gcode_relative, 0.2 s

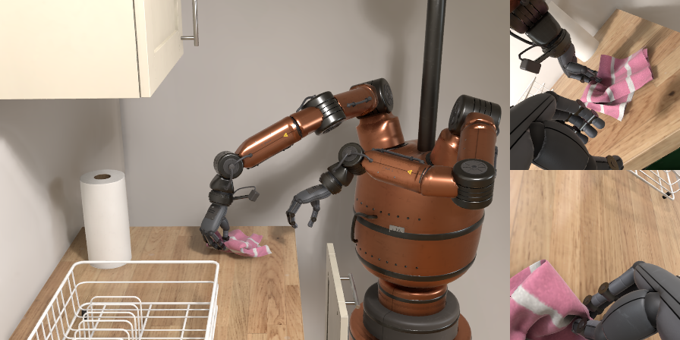R 658 -171 939, -29 0 -96, 96 3 -29, 1, tips 12 24 104, 18 37 104, 6 38 106, -10 38 102. L 486 -45 992, 14 -8 -99, -83 53 -16, 33, tips 12 -16 105, 18 -62 105, 3 -62 105, -10 -62 102. Camera 1668 1024 1694, -65 -68 -33, -72 69 -1

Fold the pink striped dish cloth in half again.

T1 G91 G1 X3.2 Y-0.7 Z0.6 A0.0 B-0.5 C-1.3 S0.0
T2 G91 G1 X-1.7 Y-2.6 Z0.1 A0.4 B1.0 C0.6 S33.6
